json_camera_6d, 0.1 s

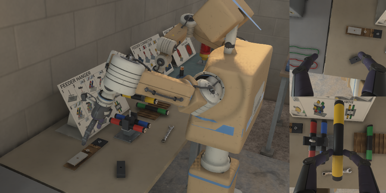R 1 5 1677, -37 75 55, 46 -37 81, 20, tips 0 -18 145, 0 19 146. L -194 136 1220, -36 79 49, 31 -39 87, 105, tips 0 61 146, 0 -60 147. Base. Camera 894, 4 -90 -43
{"right": {"position": [0.001, 0.005, 1.677], "rotation": [-0.807, -0.550, 0.212, 0.462, -0.366, 0.808], "gripper": 0.020, "thumb": [0.000, -0.018, 0.145], "index": [0.000, 0.019, 0.146]}, "left": {"position": [-0.194, 0.136, 1.220], "rotation": [-0.877, -0.468, 0.105, 0.313, -0.392, 0.865], "gripper": 0.105, "thumb": [0.000, 0.061, 0.146], "index": [0.000, -0.060, 0.147]}, "base": [0.000, 0.000, 0.000]}

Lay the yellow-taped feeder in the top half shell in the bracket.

{"right": {"position": [-0.024, 0.022, 1.629], "rotation": [-0.805, -0.554, 0.212, 0.462, -0.361, 0.810], "gripper": 0.006, "thumb": [0.000, 0.010, 0.130], "index": [0.000, -0.020, 0.124]}, "left": {"position": [-0.194, 0.136, 1.220], "rotation": [-0.877, -0.468, 0.105, 0.313, -0.393, 0.865], "gripper": 0.105, "thumb": [0.000, 0.062, 0.146], "index": [0.000, -0.060, 0.147]}, "base": [0.000, 0.000, 0.000]}
